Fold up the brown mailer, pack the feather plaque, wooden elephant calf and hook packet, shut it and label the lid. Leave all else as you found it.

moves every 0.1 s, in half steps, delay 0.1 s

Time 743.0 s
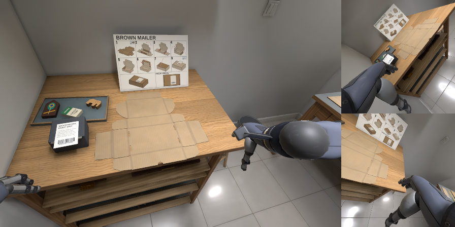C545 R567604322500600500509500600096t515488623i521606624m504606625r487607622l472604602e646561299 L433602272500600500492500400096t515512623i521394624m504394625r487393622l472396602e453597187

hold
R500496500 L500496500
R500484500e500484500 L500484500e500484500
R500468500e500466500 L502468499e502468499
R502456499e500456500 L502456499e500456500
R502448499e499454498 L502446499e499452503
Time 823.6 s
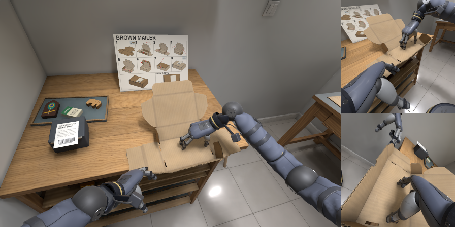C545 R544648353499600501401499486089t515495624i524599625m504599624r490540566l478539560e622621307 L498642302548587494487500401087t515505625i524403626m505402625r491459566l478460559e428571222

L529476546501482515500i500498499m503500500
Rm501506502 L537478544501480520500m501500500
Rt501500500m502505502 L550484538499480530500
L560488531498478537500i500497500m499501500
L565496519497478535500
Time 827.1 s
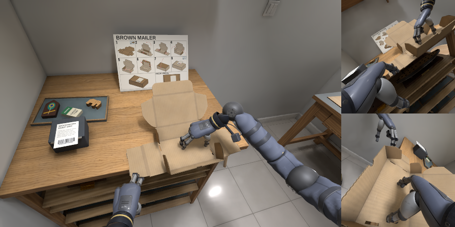C545 R544647354499600502401499487088t515495624i524599625m506599625r490540566l478539560e622621307 L491655302507590542512541410074t515498625i523409626m506409626r491459566l478460559e430592220

L527572505533454522500t500491500i500509500m500505500
L523564506529460519500t500497500i500503500m500505500
L516552510523466515500t500498500i500503500m500504500e570588548
L506534522514476511500t500501500i500500499m500501500
L497518535505486506500t500490499i500506499m500505499r500500499l501500499
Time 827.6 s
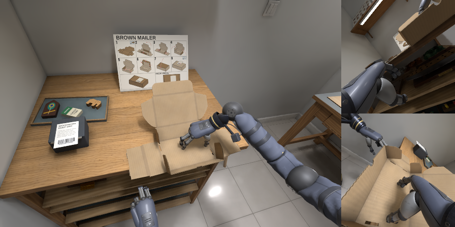C545 R544648354499600502401499487088t515495624i524599625m506599625r490540566l478539560e622621307 L495671305473575561532566432056t515489625i523418626m506419626r491459566l478460559e448619235

Rt501500500 L486510549502492504500t500498500i500501500m500501500r500501500l501500500
L484504553500494500500t500491499i500505500m500506499r500500499
L488492539t500503500i500498500m500499500r499500500
L495476521500502500500
Rm502501502 L497454508e482474504
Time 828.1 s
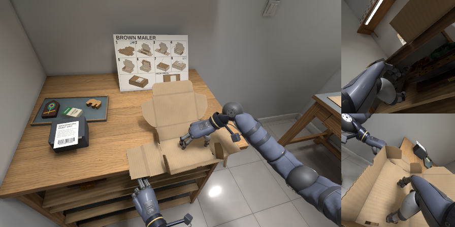C545 R544648354499600502401499487089t515495624i524599625m506599625r490540566l478539560e622621307 L492670315468573560535568436047t515484624i523421625m506422625r490459566l479460559e449619239

L497440504500504500500e477468503
L497438504500506500500m500499500e475468499
Rt500499500 L503442505499506498500m500499500e479472499
L515448513500512496500e483472502
L529452519499518494500
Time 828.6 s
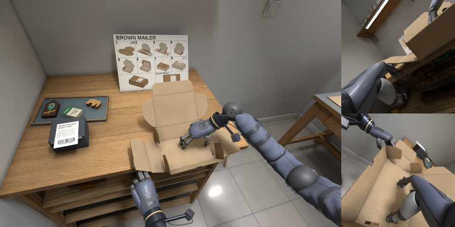C545 R544648354499600502401499487089t515495624i524599625m506599625r490540566l478539560e622621307 L493655316472573562532568434052t515487624i523420625m506420625r490460566l479460559e444611239

Rt500501500 L539452521496520493500i501499500
L541456520491518491500
L531464518488518493500
L518470514484522495500
L498476510477534494500e459432476
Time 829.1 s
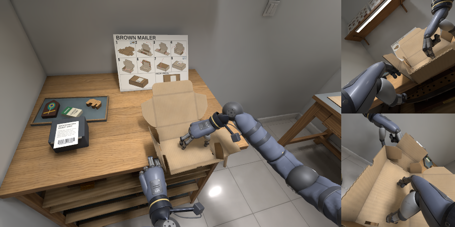C545 R544648354499600502401499487088t515495624i524599625m506599625r490540566l478539560e622621307 L502644321486578561524562426052t515487624i524420625m506420625r490460566l479460559e442606241

L484480508471544492500e448414454
L474484506469550491500e453408445
L474484506470552493500i500500501e464410453
L478484509477552494500e480422472
L480486510482552495500e490420494
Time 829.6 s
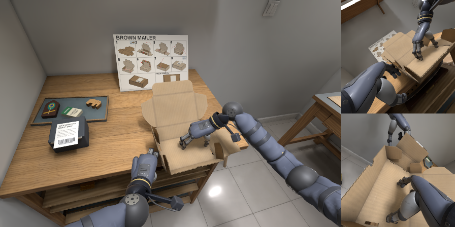C545 R544647354499600502401499487088t515495624i524599625m506599625r490540566l478539560e622621307 L500639321513591539493540409052t515487624i524420625m506420625r490460566l479460559e431584231

Re494500501 L485490510489544496500e499420512
Re496500500 L487492511495534498500e507424523
L494496510497532499500i500499499
L492494511500530500500
L488492512501524502500e535416548
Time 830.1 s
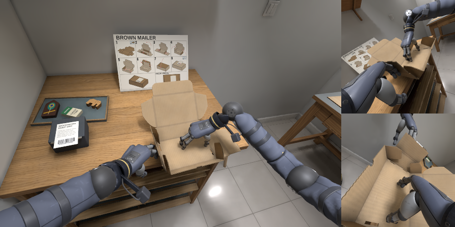C545 R544648354499600502401499487088t515495624i524599625m506599625r490540566l478539560e622621307 L497636323528593522456533416052t515487624i524420626m506420625r490460566l479460559e434556239

L491496509500518500500e518466522
L495502503497516499500e504496509
Rm502500502 L495502503498516501500
L496500504500514500500
L496500506500514500500
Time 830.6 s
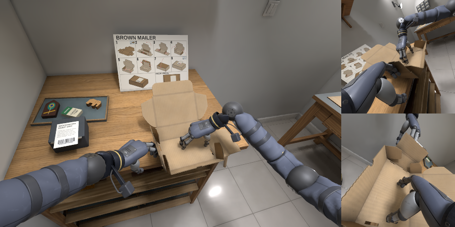C545 R544647354499600502401499487088t515495624i524599625m506598625r490540566l478539560e622620307 L495635324530594518443533424052t515487624i524419625m506420625r490460566l479460559e436551242

L496500506500516500500
L495500507500516500500e505500511
L495498509510526493500e492534502
L497496513521540483500i500501500e484570499
L495498516528546480500e487590506
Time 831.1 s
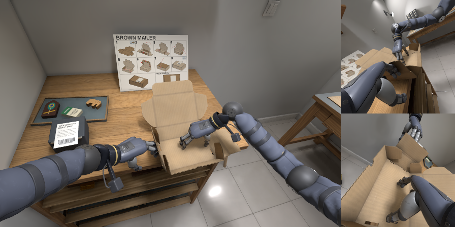C545 R544647354498600502401499487088t515495624i524599625m506599625r490540566l478539560e622621307 L494634325535592515431536437052t515487624i524419625m506420625r490460566l479460559e437553245

Rm502501501 L494498519530544479500e501580520
L509494518524534477500e509562527
L529486519517520476500e513544527
L527488514510510484500
L512496505
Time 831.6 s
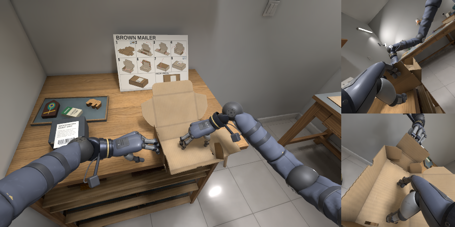C545 R544648354499600502401499487088t515495624i524599625m507599625r490540566l478539560e622621307 L497631330559578520426562474052t515487624i524420625m506420625r490460566l479460559e437571250

Rt500499500 L502498504501500497500
Lm500498500
Rm502501502
L515500508501500497500
L538498515501500493500
